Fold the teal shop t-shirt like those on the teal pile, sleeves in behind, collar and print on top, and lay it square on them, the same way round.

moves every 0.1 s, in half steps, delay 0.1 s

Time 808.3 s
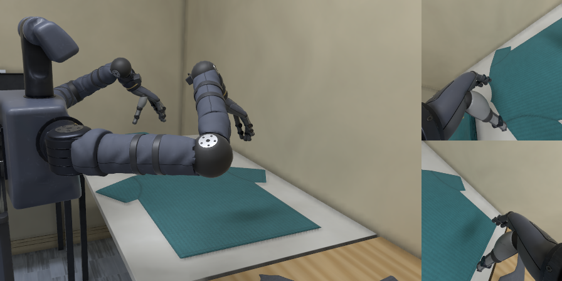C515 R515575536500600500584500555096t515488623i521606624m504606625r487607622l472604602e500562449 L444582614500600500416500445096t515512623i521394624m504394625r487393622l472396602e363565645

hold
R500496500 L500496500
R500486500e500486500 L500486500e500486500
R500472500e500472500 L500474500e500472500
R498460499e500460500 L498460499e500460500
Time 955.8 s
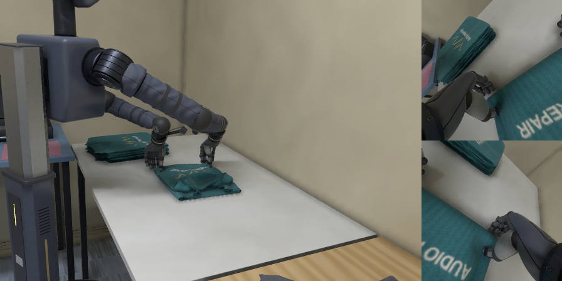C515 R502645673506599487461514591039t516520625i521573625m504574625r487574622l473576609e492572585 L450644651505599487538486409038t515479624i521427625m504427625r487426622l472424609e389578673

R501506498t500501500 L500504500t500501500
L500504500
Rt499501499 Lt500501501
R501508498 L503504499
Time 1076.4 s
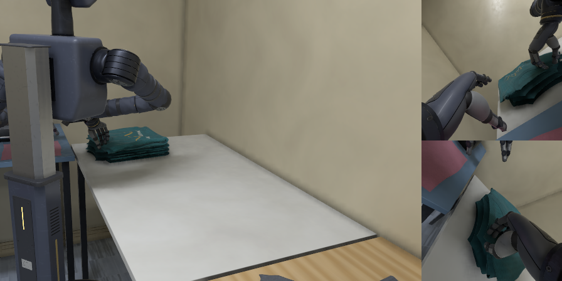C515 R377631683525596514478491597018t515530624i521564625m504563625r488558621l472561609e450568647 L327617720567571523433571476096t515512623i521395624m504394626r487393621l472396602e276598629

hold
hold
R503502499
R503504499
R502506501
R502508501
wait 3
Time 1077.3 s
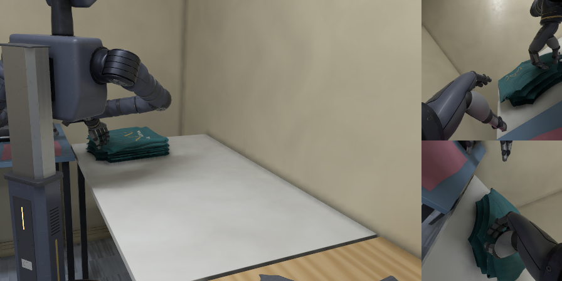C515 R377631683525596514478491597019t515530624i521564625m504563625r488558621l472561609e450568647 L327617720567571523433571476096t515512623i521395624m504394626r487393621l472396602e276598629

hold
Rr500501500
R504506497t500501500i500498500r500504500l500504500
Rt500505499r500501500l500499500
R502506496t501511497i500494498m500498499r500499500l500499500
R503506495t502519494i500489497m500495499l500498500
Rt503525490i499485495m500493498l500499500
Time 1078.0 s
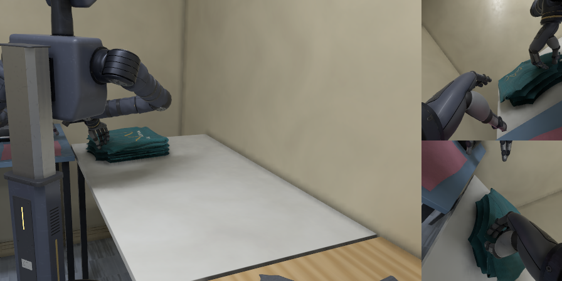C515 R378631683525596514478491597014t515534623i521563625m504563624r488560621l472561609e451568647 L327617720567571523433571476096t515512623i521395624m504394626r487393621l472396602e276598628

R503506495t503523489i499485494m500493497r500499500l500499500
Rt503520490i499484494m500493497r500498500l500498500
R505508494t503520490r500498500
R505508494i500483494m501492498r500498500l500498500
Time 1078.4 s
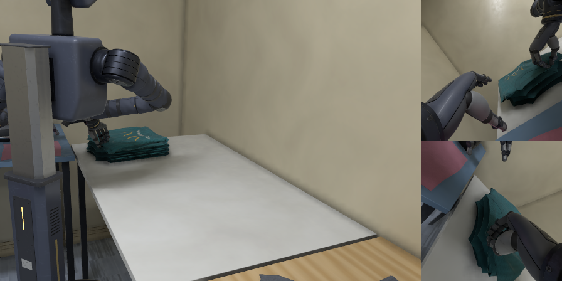C515 R378631683524596515478491597000t516545620i520560624m504560624r488558621l472560609e451568647 L327617720567571523433571476096t515512623i521395624m504394626r487393621l472396602e276598629

Rt503521489r500498500
R503508495i499482493m501491497r500498500l500498500
Rt503522488i499482493r500498500
R503508495m500491496
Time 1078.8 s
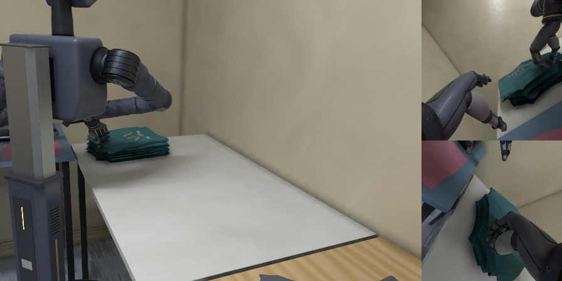C515 R378631682524596515478491597000t516545621i521560625m504559625r488556622l472558609e451569647 L327617720567571523433571476096t515512623i521395624m504394626r487393621l472396602e276598629

Ri500481493
R502508496498500499500
R502510496t503523488r500499500l500499500
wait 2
Rm500490497r500499500
Rm500490496
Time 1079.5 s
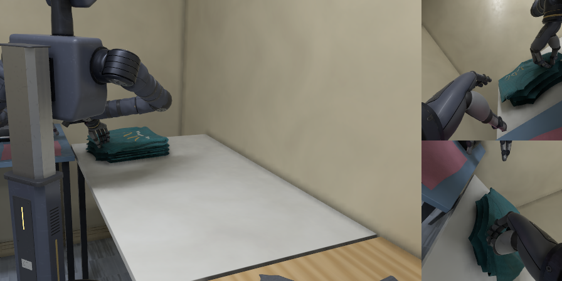C515 R378631682525596515478490597000t516544621i521560625m504559625r488554622l472556609e451569647 L327617720567571523433571476096t515512623i521395624m504394626r487393621l472396602e276598629

Rt503524488i499481493
R500500500500500500500r500499500l501499500
R503498499498500499500i499480492m501490496
R503496499t503525487m501489496r500498500l500499500
R504490497496500498500l500499500
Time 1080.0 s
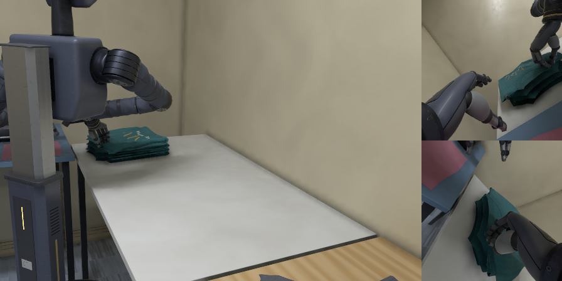C515 R378631682525596515478491597000t517545622i522560626m503559625r488554622l473555609e451569647 L327618720567571523433571476096t515512623i521395624m504394626r487393621l472396602e276598629

R501484498
R500480500t503526486i497479492l500499500
R500482500
R502484501m501489495r500499499
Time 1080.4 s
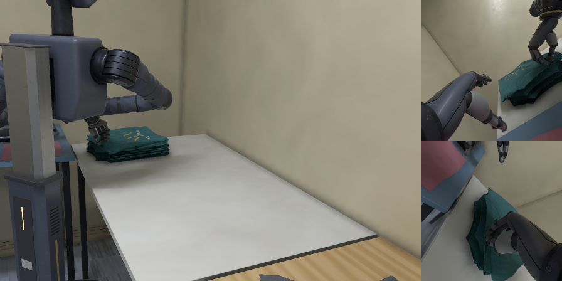C515 R378627682525596514478492597000t517544622i523559626m503558626r487553622l472554609e451567647 L327617720567571523433571476096t515512623i521395624m504394626r487393621l472396602e276598628

R502488501i496479491m501488495r500498499l500499500
hold
R501498498t503527486
hold
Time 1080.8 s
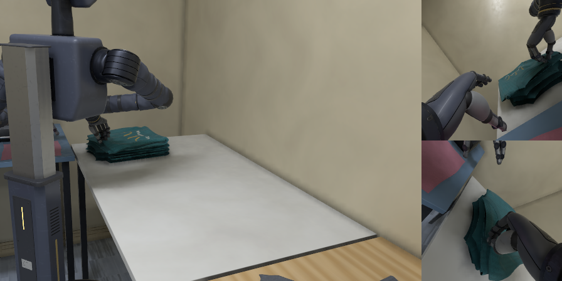C515 R379625682525596514478492597000t514544622i516559626m503558626r487551621l472553609e452566648 L327617720567571523433571476096t515512623i521395624m504394626r487393621l472396602e276598628

hold
Ri504478491
hold
Rt506527485
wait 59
R502490501499500502500
R502480501498500504500
R504474502499500506500
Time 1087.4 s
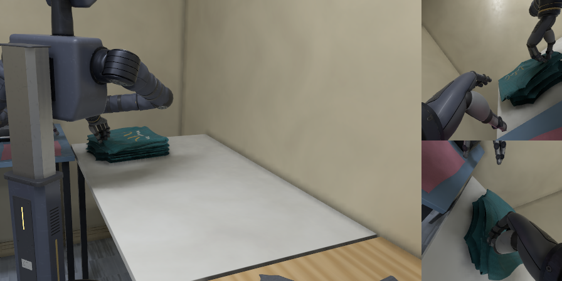C515 R379625682525596513478492597000t513544622i516559626m503558626r487551621l472553609e452566648 L327618720567571523433571476096t515512623i521395624m504394626r487393621l472396602e276598629

R504470502499500506500e514482503
R504466505499500506500
R504464505498500508500
R507462504498500508500
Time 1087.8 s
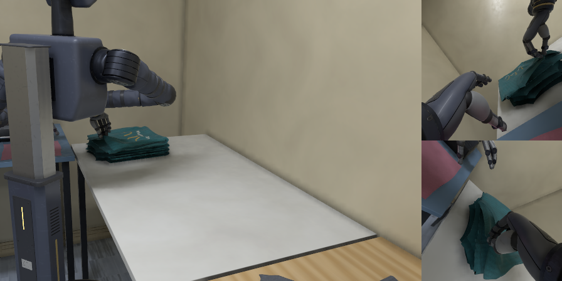C515 R379618682521597513479492597000t513544622i516559626m503558626r487551621l472553609e455563648 L327617720567571523433571476096t515512623i521395624m504394626r487393621l472396602e276598629

R509460505498500508500
R510458507500500509500
R510458507500500509500e523476499
R512458506498500508500
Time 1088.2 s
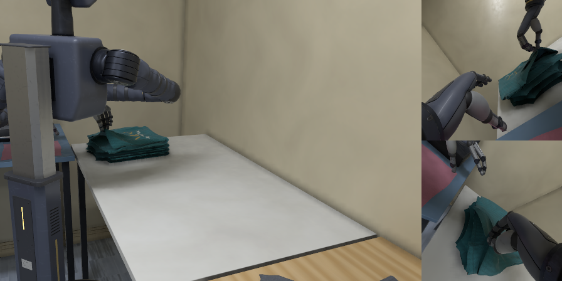C515 R381610683515598512479492597000t513544622i516559626m503558626r487551621l472553609e460560647 L327617720567571523433571476096t515512623i521395624m504394626r487393621l472396602e276598629

R513458509498498508500
R513462509498498508500
R514464507499500506500
R514468507499500506500
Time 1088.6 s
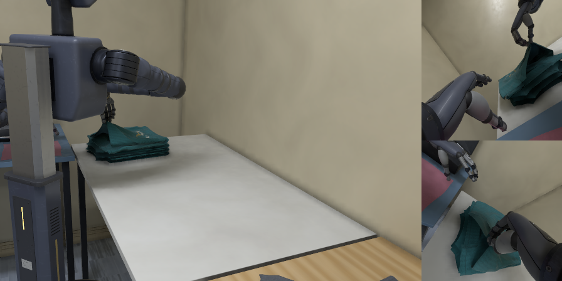C515 R383601685509599511479491597000t514544622i516559626m503558626r487551621l472553609e465555646 L327617720567571523433571476096t515512623i521395624m504394626r487393621l472396602e276598629

R512470508499500506500
R512474508497500505500
R511478506
R507488504499500502500
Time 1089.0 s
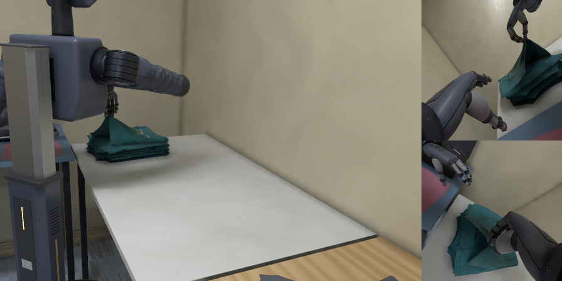C515 R386595687504599509479492597000t514544622i516559626m503558626r487551621l472553609e469552645 L327617720567571523433571476096t515512623i521395624m504394626r487393621l472396602e276598629

R502496501
hold
hold
hold
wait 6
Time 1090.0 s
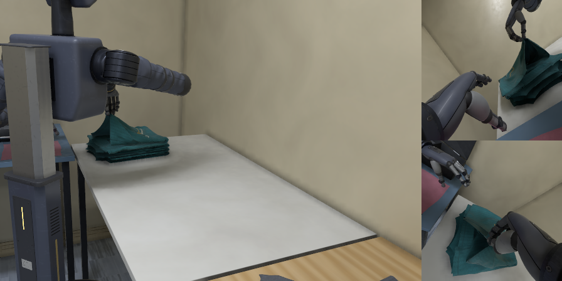C515 R386594687504600509479492597000t513544622i516559626m503558626r487551621l472553609e470552644 L327617720567571523433571476096t515512623i521395624m504394626r487393621l472396602e276598628

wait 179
Lt501500500i500499500
Lt519491502i501492497m500496499r500499500
Lt549460496i502482491m500483496r499491497l499498499
Lt558430478i504468478m501469489r498483493l495492495
Lt533413459i504472477m501467485r497476487l491486489
Lt491422455i503481482m501477486r496476484l490486487
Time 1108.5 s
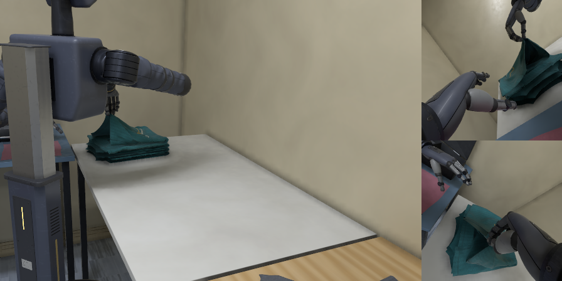C515 R386594687504600509479492597000t513544622i516559626m503558626r487551621l472553609e470552644 L327617720567571523433571476085t565475618i524375614m504375621r486383618l470393600e276598629

Lt478452471i502492491m500486489
Lt484481488m500492492r498490491
Lt493494497i501497496r499494494l499497496
L501500498t496498500i500497496
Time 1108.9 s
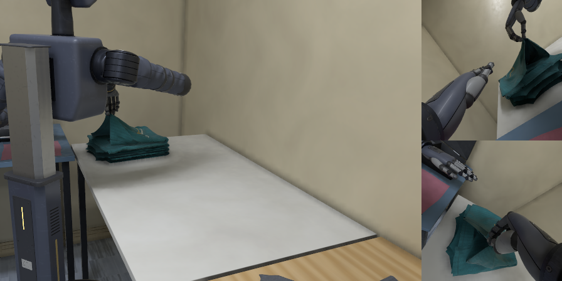C515 R386594687504600509479492597000t513544622i516559626m503558626r487551621l472553609e470552644 L327617720567571523433571476029t559398574i526360601m505348604r483359602l461380589e276598628

R500498500 L501502489498500504500
R502496501 L501506480499498506500
R504494502 L502508474498498508500t501501500
L504510471496496507500
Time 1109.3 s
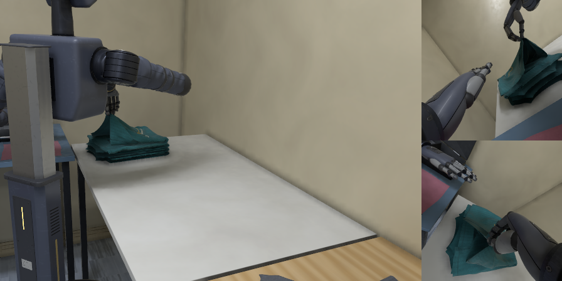C515 R386593688504600509479492597000t513544622i516559626m503558626r487551621l472553609e470551644 L327618718565572523432569476028t556396574i526360601m505347602r482355598l461380589e275598626

R502494501 L505510469497496510500t499500500
R504494502 L507512465496496512500t499500500
R504492502 L506512463496496512500
R504492502 L508514459496496512500
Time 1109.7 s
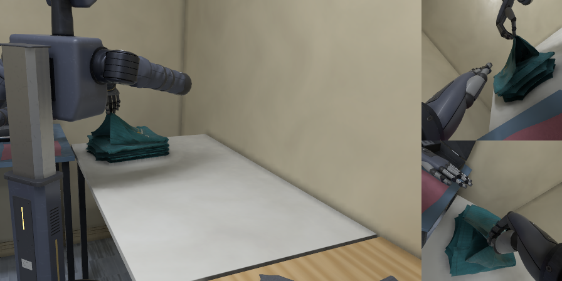C515 R387592688504600509479492597000t513544622i516559626m503558626r487551621l472553609e471551644 L328621711559577523428563472028t555396574i526360601m505347602r482355598l461380589e273597619

R504492502 L510514458494496511500
R504492502e504490500 L513514457494496512500
R505492503502500501500e507486499 L516514456495496513500
R505492503e505492498 L518514457495494513500
